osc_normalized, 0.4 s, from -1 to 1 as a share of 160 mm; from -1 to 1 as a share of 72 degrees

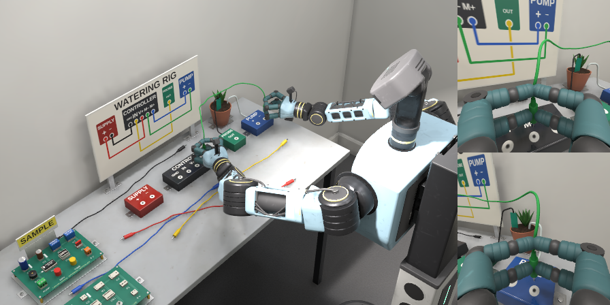R 727 -264 105, 94 34 -3, 34 -94 0, 0, tips 19 -5 108, 19 5 109, -19 9 107, -19 -9 107. L 727 47 103, 94 -34 -2, -34 -94 -1, 0, tips 19 5 109, 19 -5 109, -19 -9 107, -19 9 108. Base. Camera -411 1107 1340, 53 -56 -64, -73 -68 -2

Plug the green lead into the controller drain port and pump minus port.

[-0.004, -0.001, -0.113, 0.000, 0.000, 0.000, 1.00, 0.000, 0.000, 0.000, 0.000, 0.000, 0.000, 0.000, 0.000, 0.000, 0.000, 0.000, 0.000, -0.012, 0.001, -0.117, 0.000, 0.000, 0.000, 1.00, 0.000, 0.000, 0.000, 0.000, 0.000, 0.000, 0.000, 0.000, 0.000, 0.000, 0.000, 0.000, 0.000, 0.000, 0.000]
